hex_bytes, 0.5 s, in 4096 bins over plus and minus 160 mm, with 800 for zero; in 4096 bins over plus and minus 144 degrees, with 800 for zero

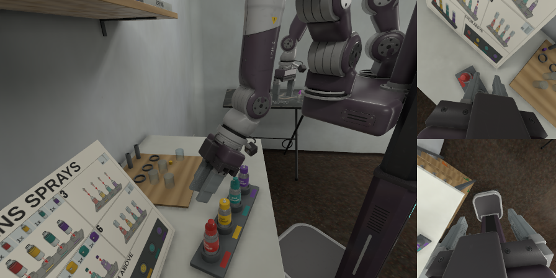R 337 265 974, 0 100 0, 80 0 60, 94. L -28 312 374, -50 83 -23, -42 0 91, 32. Base. Camera 1284, -1 44 90, 100 3 0

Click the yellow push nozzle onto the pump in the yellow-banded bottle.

8097FA803800800800000774BD786788D7C8720A9B800800800
